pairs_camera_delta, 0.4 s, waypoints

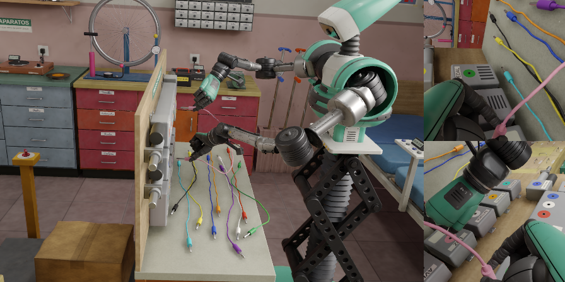R -63 -133 1623, -71 58 40, 3 59 -80, 3, tips 16 33 125, 16 58 126, 7 44 64, -10 43 57, -21 41 52. L -79 66 1644, -71 67 22, 6 36 -93, 3, tips 15 -34 124, 16 -59 126, 6 -45 64, -10 -43 57, -21 -41 52. Base. Camera 1590, 6 -93 -36

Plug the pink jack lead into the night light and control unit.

R: position x=-8 y=-2 z=-2 grip=-3 thumb thumb_x=+1 thumb_y=+9 thumb_z=-2 index index_x=+1 index_y=-8 index_z=-3 middle middle_x=+0 middle_y=+1 middle_z=+0 ring ring_x=+0 ring_y=+0 ring_z=+0 little little_x=+0 little_y=+0 little_z=+0 | L: position x=-2 y=+2 z=-4 grip=-3 thumb thumb_x=+1 thumb_y=-8 thumb_z=-2 index index_x=+1 index_y=+7 index_z=-2 middle middle_x=+0 middle_y=+0 middle_z=+0 ring ring_x=+0 ring_y=+1 ring_z=-1 little little_x=+0 little_y=+0 little_z=+0 | base forward=-1 left=+0 turn_left=+0.0
